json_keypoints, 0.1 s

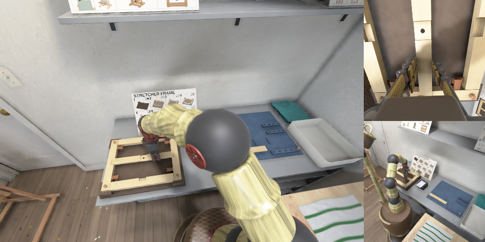R 444 338 874, 0 0 -100, 99 14 0, 35. Base. Camera 53 194 1612, 66 -1 -75, -1 -100 0
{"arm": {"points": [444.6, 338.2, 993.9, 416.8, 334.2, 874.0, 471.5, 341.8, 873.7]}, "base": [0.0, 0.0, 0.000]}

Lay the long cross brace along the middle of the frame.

{"arm": {"points": [445.2, 338.7, 990.2, 434.0, 337.3, 870.3, 454.2, 340.1, 870.2]}, "base": [0.0, 0.1, 0.001]}
